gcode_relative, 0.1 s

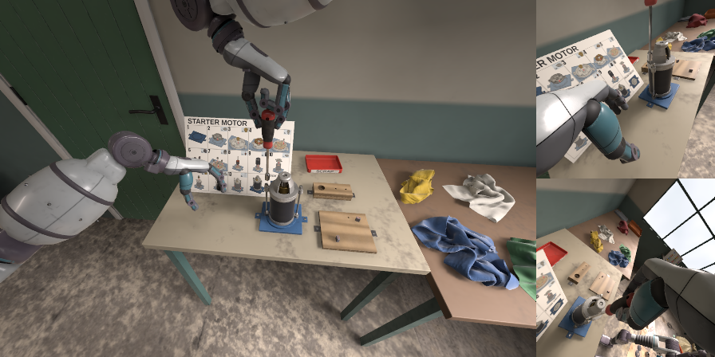R 647 51 383, -18 -2 -98, -6 -100 3, 11, tips 25 37 153, 25 82 155, 9 55 79. L 619 245 126, -18 -25 -95, -81 58 0, 84, tips 22 -6 153, 34 -110 155, 9 -110 154. Base. Camera 206 9 611, 72 7 -69, 9 -100 0

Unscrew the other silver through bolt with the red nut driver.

T1 G91 G1 X0.2 Y1.0 Z-0.4 A0.2 B0.0 C-5.9 S0.3
T2 G91 G1 X0.0 Y0.0 Z0.0 A0.0 B0.0 C0.0 S84.5
